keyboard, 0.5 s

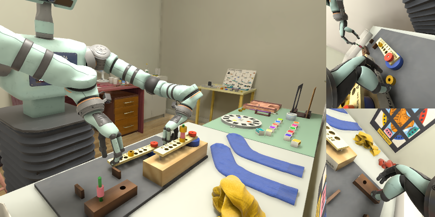R -123 247 442, 0 100 1, 76 1 -64, 29, tips 13 19 104, 20 61 105, 6 61 105. L 41 315 677, 0 100 0, 64 0 77, 23, tips 13 -14 105, 12 -64 105, 6 -37 62. Camera 369, 1 25 97, 100 -4 0

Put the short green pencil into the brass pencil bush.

R> a9 f2 s49 i1 l1 L> f1 s1 e1
